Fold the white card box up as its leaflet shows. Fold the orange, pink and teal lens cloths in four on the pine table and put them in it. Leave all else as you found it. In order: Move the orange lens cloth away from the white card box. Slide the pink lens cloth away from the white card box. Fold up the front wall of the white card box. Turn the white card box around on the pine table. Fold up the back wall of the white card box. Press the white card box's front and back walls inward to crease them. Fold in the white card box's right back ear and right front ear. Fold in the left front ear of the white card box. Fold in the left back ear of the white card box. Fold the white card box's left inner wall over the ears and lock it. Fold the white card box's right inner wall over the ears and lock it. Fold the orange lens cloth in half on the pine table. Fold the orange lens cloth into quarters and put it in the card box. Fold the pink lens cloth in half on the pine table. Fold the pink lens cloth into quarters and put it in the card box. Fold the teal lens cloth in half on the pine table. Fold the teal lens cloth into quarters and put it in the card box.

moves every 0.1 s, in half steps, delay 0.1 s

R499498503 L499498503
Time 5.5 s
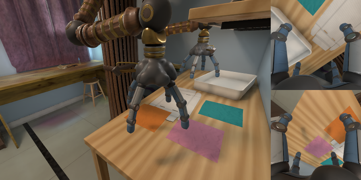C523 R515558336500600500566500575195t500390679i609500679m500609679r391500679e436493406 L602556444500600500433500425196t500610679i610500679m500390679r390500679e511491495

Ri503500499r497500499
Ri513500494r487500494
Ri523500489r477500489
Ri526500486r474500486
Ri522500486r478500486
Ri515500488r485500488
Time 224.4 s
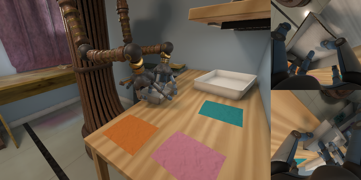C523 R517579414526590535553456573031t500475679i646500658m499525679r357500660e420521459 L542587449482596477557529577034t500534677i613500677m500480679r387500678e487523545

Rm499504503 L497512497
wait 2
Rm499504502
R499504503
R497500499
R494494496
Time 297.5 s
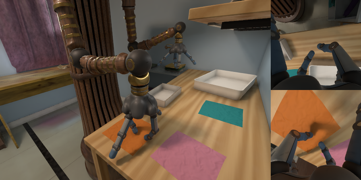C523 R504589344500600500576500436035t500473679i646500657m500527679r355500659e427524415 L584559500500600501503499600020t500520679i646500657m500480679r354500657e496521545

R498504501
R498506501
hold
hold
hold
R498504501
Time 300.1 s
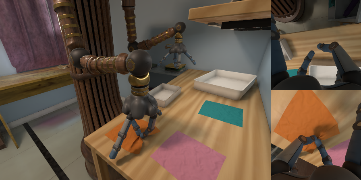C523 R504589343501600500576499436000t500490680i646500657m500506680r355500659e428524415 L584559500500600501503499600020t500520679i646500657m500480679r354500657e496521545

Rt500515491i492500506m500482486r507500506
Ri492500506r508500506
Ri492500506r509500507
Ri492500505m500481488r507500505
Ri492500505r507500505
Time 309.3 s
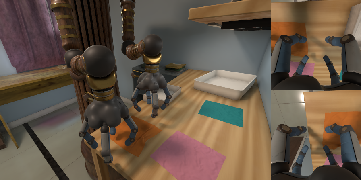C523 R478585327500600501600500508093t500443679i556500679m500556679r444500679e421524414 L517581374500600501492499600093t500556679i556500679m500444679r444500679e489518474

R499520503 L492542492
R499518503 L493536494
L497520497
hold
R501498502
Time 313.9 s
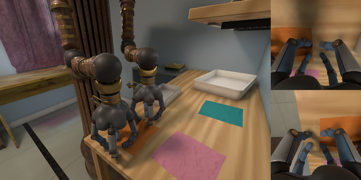C523 R481589331499600499600501508043t500470679i534499678m499533678r468500679e420525416 L513589369501600501492499600042t500528679i534501678m499466678r467500679e488516470

R501504508t500505500i496501501m501496501r505500500 L496504500t500495500i496499501m501503501r505500500
R503504507t500505500i496501500m501495500r505500500 L496504500t500495500i496499501m501504501r506500500
R503504507t500505500i496501500m501495500r505500500 L497504499t500495500i495498500m501504501r506500500
R503504507t500505500i496501501m501495501r505500500 L497504499t500495500i495498500m501504501r506500500
R503504507t500505500i496500501m500496501r506500500 L496504500t500495500i495498500m501504500r506500500
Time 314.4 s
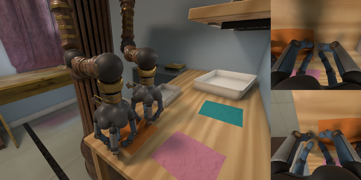C523 R482589332499600498600501508027t500478679i527500678m500524678r475500679e420525416 L512589368501600501492499600027t500520679i527501679m499474679r475500679e488515469

R501506508t500505500i496500501m500496501r506500500 L496504502t500495499i495499500m501504500r506500499
R501506508t500505499i496500500m500495500r506500499 L496504502t500495499i495500500m501504500r506500499
R501506508t500505499i496501500m501495500r506500499 L496504500t500495500i495500500m500504501r506500500
R503506507t500505500i496501500m501496500r505500500 L496504500i496500500m500504500r505500500
R503504507i497501501m501496501r504500501 L497504499t500496500i496499500m500504500r505500500
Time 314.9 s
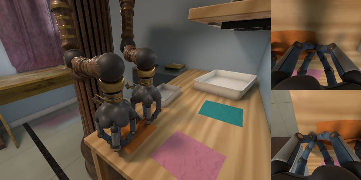C523 R483589333499600498600501508010t500486678i519499678m499516678r484500679e419525416 L511589367501600502492499600012t500513679i520501678m499481678r483500679e488515468

R503506507t500504500i497501501m501497501r504500500 Lt500495500i496499501m501504501r505500500
Rt500505500i496500501m501496501r505500500 Lt500495500i496499501r505500500
Rt500505500i496500501m501496501r505501500 L499506503t500495500i496499501m500504501r505500500
Rt500505500i496500501m500495501r506501500 Lt500494500i494499500m500505500r506500499
Rt500507499i494500500m501494500r507501499 L499506503t500493500i494500500m500505500r507501499
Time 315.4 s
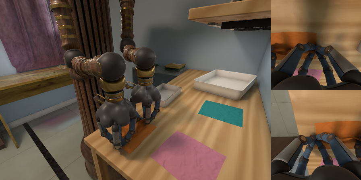C523 R483589333499600498600501508002t500490680i515499680m499511680r487499681e420525416 L511589367501600502492499600003t500508680i515500680m500486680r487499680e488514467

R497508503t500508499i493501499m501494500r509501500 Li493500499m500506499r509501500
Ri497501498m501498498r510501499 Li491500499m500508499r510501500
Rt500509498i494501497m501493498r511500498 Li489500500m501510500r511501498
Rt500512494i486501493m500484494r514500491 Lt500493497i488500498m500511499
Rt500517490i479501489m500477489r520500486 Lt500490496i489499496m501512496
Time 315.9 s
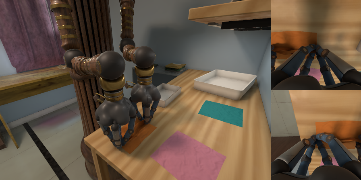C523 R483588333499600498600501508000t500491683i515498681m500511683r490500684e419525417 L511588366502600501492499600002t500510684i512502684m498489684r488500684e488514467

Rt500521489i475502486m500472486r526500484 Lt500484492i482498490m502516489r520500490
Rt500520489r526500484 L501514508t500478489i475498486m502523484r527499486
R497512503r526500485 Lt500477488i472498484m502525483r530499484
hold
hold
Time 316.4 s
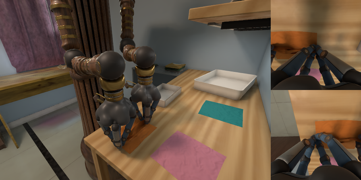C523 R483588333500600498600500508000t500491683i514495681m501508683r489500683e420525416 L510588366501600501492499600001t500508683i511501684m498488683r490499684e488514467

hold
R497506503 L502508506
R497502503 L502502506
R497496503 L502496506
R499488503 L502490504
R500482504 L500482504
R500480504 L500480504
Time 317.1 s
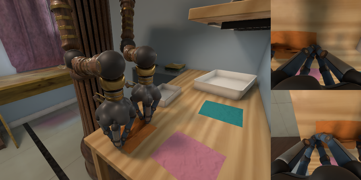C523 R483587333499600498600501508000t500492683i513496681m501509683r489501683e419525416 L511587366501600502492498600001t500508683i511501684m498487683r490499684e488515468

R500482504 L499482503
R501482502 L499484503
R500486500 L501486502
R499490503 L501490502
R499494503 L499494503
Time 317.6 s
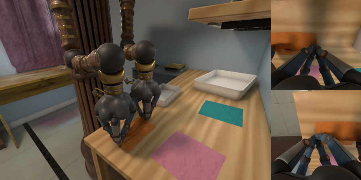C523 R483583333499600498600501508000t500492683i513496681m501509683r489501683e420525416 L511582367501600502492498600001t500508683i511501684m498487683r490499684e488515468

hold
hold
hold
hold
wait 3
R501492502499500498500 L501492502497500497500
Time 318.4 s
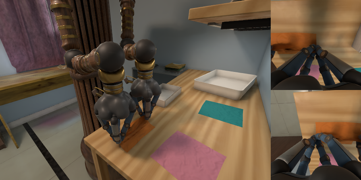C523 R483582333499600498600501508000t500492683i513496681m501509683r489501683e420525416 L511582367501600502492498600001t500508683i511501684m498487683r490499684e488515468

R503486501496498495500 L503486501494500496500
R502482499492498492500 L504484500493500494500
R504480498494500492500 L504482500492500492500
R504478498493500490500 L504478500492500491500
R504478498492500491500 L506478499490500491500
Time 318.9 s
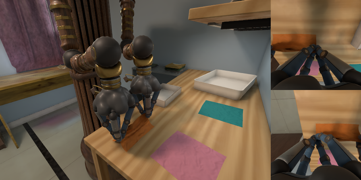C523 R484578332506600493599495509000t500492683i513496681m501509683r489501683e417525418 L512578366507600495492505600001t500508683i511501684m498487683r490499684e487516472

R504478498492500491500 L506478499490500491500
R506476498493500488500 L506478499490500491500
R503478497493500488500 L504478500492502491500
R502480499494500492500 L504480500492500491500
R504482498492500492500 L504482498492500492500
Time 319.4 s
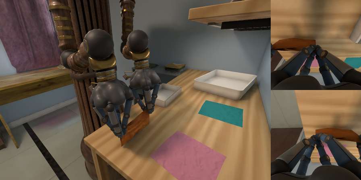C523 R486572331515598487599486509000t500492683i513496681m501509683r489501683e412525421 L514572365515598486493515599001t500508683i511501684m498487683r490499684e487518477

R504486498495500493500 L504486500493500494500
hold
R501496502499500498500
hold
hold
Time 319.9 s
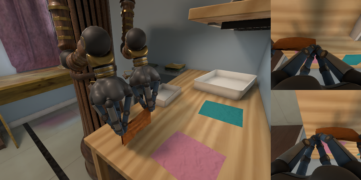C523 R486570330518597484598483510000t500492683i513496681m501509683r489501683e411525421 L515570364518597484494518598001t500508683i511501684m498487683r490499684e487519478

L499498503
hold
hold
hold
hold
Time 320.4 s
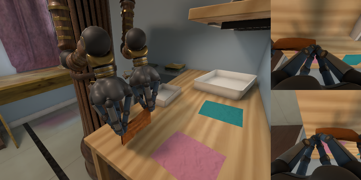C523 R486570330518597484598483510000t500492683i513496681m501509683r489501683e411525422 L514570364518597484494518598001t500508683i511501684m498487683r490499684e487519478

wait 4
R494504507497500499500 L496504506498500496500
R490508511494500496500 L491508510496500495500
R486512513492500492500 L487512514493500494500
R484514513492500492500 L483514516492500492500
R483516516492500492500 L481518517493500490500
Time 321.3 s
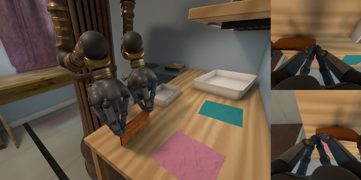C523 R484573332522596480597480510000t500492683i513496681m501509683r489501683e404525426 L512573366522595480494522597001t500508683i511501684m498487683r490499684e487521484

R482518519492500491500 L482518519493500490500
R478520520491500489500 L480520519492500491500
R476522521491500489500 L478522520490500491500
R475522522491500489500 L475522524490500491500
R475522522491500489500 L474522524491500489500
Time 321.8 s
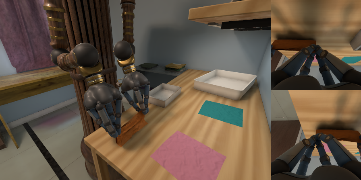C523 R478579337530591472595472512000t500492683i513496681m501509683r489501683e389523435 L506579371531591473497530595001t500508683i511501684m498487683r490499684e488523494

R473522523491500489500 L475522524491500489500
R474520524491500489500 L475520524492500491500
R474516524492500491500 L475516524492500492500
R475514522492500492500 L475514522492502492500
R476512521492500492500 L476512521492502492500
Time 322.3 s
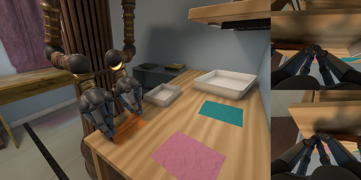C523 R472584342538586465592465515000t500492683i513496681m501509683r489501683e376518445 L500584377539586466500537593001t500508683i511501684m498488683r490499684e489525504

R478510520492500492500 L480508519494500492500
R479506518495500493500 L482506519495500493500
R483504516496500495500 L485506515496500495500
L491502510
hold
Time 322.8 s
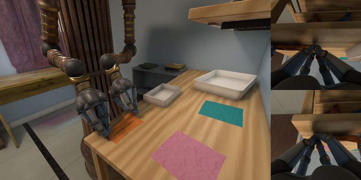C523 R467586346542582462591461516000t500492683i513496681m501509683r489501683e369514450 L496586380543582462502541591001t500508683i512501684m498488683r490499684e490525508

hold
R499500503 L501500502
hold
hold
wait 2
R499500503
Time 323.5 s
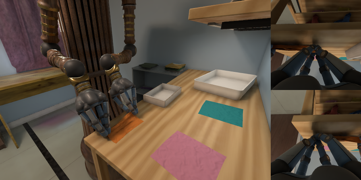C523 R467586346542582462591461516000t500492683i513496681m501509683r489501683e369514450 L496586380543582462502541591001t500508683i512501684m498488683r490499684e490525508

hold
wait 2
R498496501t500517491i479504487m499477487r523499487 L502498504t500482491i476499486m502523486r524501487
R497496499t500504496i492504493m499492493r508499492 L502498506t500496496i492499493m502509492r508501494
R497498497t500489497i507504496m499510495r491499495 L503498507t500511497i508499495m502492497r491501496
R497498497t500488495i512504498m499515496r482499499 L506498508t500517496i514500495m502487496r487501496
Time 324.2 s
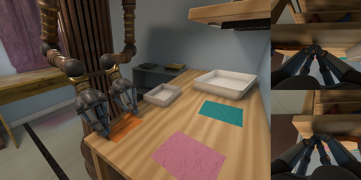C523 R467586346542582462591461516000t500492682i514497680m501510683r488501682e369514450 L496586381543582462502541591003t500509683i513500683m499487682r489499684e490525509

R495496498t500481498i514503500m499520497r487499498 L504496509i515500496m501486497r481501499
R493496499t500489499i509501501m500514499 L501496508t500510499i511500500m500490500r489500499
R491496499t500494501i503500501m500505500 L500496511i504500501m500496501
R488496503 L497496512t500501500
R485496506 L494496516
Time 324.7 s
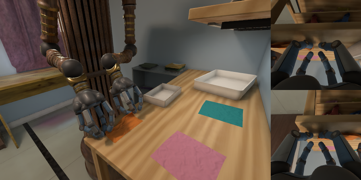C523 R465586345542582462591461516034t500474679i526500679m500527678r474500679e368513450 L497585383543582462502541591033t500526679i527500679m500473679r475500679e491525511

R484496509 L491496519m500501500
R481494511 L490496522
R476494510 L489494524
R474490509 L487492525
R474488509 L487488525
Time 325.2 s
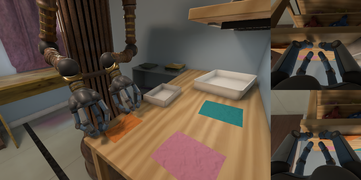C523 R460585347542582462591461516033t500474679i526500679m500526678r474500679e363511453 L494584388543582462502541591032t500526679i526500679m500474679r475500679e493525515

R475484508 L490484526
R478478505 L492480523
R482478503 L495478519
R488478503 L498478516
R494486502
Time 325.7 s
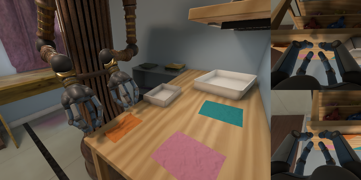C523 R454580348542582462591461516033t500474679i526500679m500526678r474500679e359508455 L492579394543582462502541591032t500526679i526500679m500474679r475500679e494525520

hold
L501498502
R500498500
Lt500501500i501500500m500499500r499500500
Lt500512504i517500506m500488504r483500506
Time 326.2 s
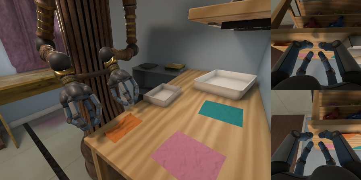C523 R453579348542582462591461516033t500474679i526500679m500526678r474500679e359508455 L492578394543582462502541591032t500526679i526500679m500474679r475500679e494525520

Lt500538508i556500508m500461508r447500508
Lt500556506i597500492m500434504r406500494
Lt500560498i597500476m500430496r408500481
Lt500548492i566500472m500451492r437500477
Lt500528493m500475493r471500483
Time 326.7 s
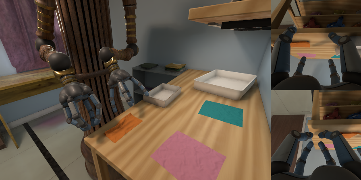C523 R453579348542582462591461516033t500474679i526500679m500526678r474500679e359508455 L492578394543582462502541591165t500590685i626500673m500406684r379500675e494525520

Lt500513496i512500490r486500490
Li506500495r489500491
Lr492500493
hold
R499498503 Lt500493500m500503500
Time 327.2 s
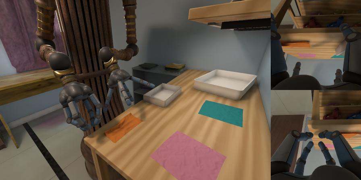C523 R453579348542582462591461516033t500474679i526500679m500526678r474500679e359508455 L492578394543582462502541591196t500610679i646500657m500391679r356500659e494525520

R496496502 L499496498501502502500t500488500m500508500
R496496500 L500492496503502503500t500488500m500512500
R495494498503500501500 L501490493505504502500t500491500m500511500
R494494496503500503500 L502492490505506502500t500494500m500511500
R494494496 L502490490505504502500t500495500m500511500
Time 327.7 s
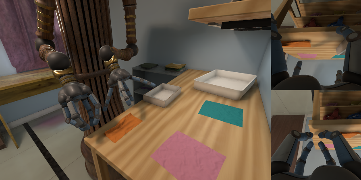C523 R452578347542583463591461516033t500474679i526500679m500526678r474500679e359508455 L492577392541584463504538592172t500595679i646500657m500404679r354500657e493525517

R493494494502500504500 L502488490506504504500t500495500m500511500
R491492495 L502488490506506504500t500494500m500511500
R491492495503500503500 L502490490506506504500t500493500m500511500
R491494495503500503500 L500490489506506504500t500492500m500511500
R491494495503500503500 L499488487506506504500t500492500m500511500
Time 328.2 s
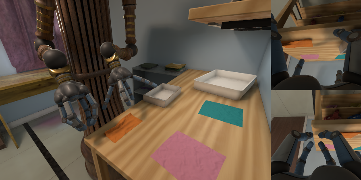C523 R450577345540585465592463515033t500474679i526500679m500526678r474500679e359509453 L492575389536587466508533594146t500586679i646500657m500421679r354500657e492525513

R491494495502500504500 L501488487508506503500t500492500m500512500
R491492493502500504500 L501490487508506503500t500492500m500512500
R491492493504500505500 L501490487509508505500t500492500m500512500
R491494493504500505500 L501490487509508505500t500492500m500512500
R491494493503500503500 L500490485509508505500t500491500m500512500
